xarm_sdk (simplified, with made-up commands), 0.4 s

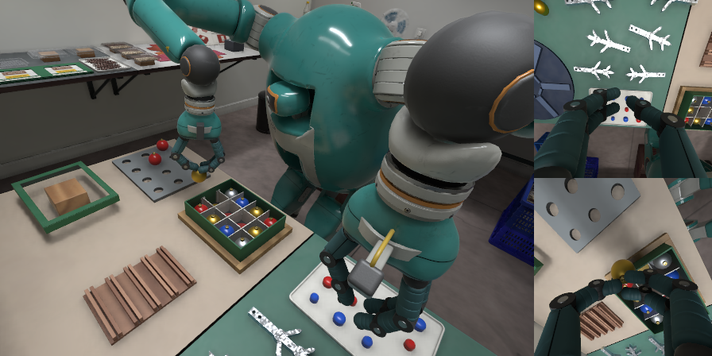R 389 -5 106, 6 0 -100, -92 39 -6, 0, tips 0 -10 130, 12 10 131, -12 5 130. L 403 441 208, 0 0 -100, 21 -98 0, 7, tips 0 13 146, 12 -12 147, -12 -12 146. Base. Camera 601 502 478, -52 -63 -58, -81 58 10
right.set_servo_cartesian([389.0, -5.5, 105.6, -176.7, 1.3, -112.7])
right.set_gripper_position(0)
right.move_thumb(0.0, -9.6, 129.6)
right.move_index(11.5, 9.7, 131.1)
right.move_middle(-11.5, 4.9, 129.7)
left.set_servo_cartesian([402.8, 441.3, 208.2, -179.8, 0.0, 12.1])
left.set_gripper_position(50)
left.move_thumb(0.0, 12.8, 145.5)
left.move_index(11.5, -11.6, 147.0)
left.move_middle(-11.5, -11.7, 146.2)
base.move(0.0, 0.0, 0.0)

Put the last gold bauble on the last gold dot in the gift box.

right.set_servo_cartesian([368.8, 39.7, 90.5, -176.2, 1.4, -105.7])
right.move_thumb(0.0, -7.1, 128.7)
right.move_index(11.5, 7.0, 129.7)
right.move_middle(-11.5, 5.0, 129.3)
left.set_servo_cartesian([402.8, 441.2, 208.2, -179.8, 0.0, 12.1])
left.set_gripper_position(48)
left.move_thumb(0.0, 13.0, 145.5)
left.move_index(11.5, -11.5, 147.0)
left.move_middle(-11.5, -12.0, 146.2)
base.move(-0.2, -0.1, 0.0)
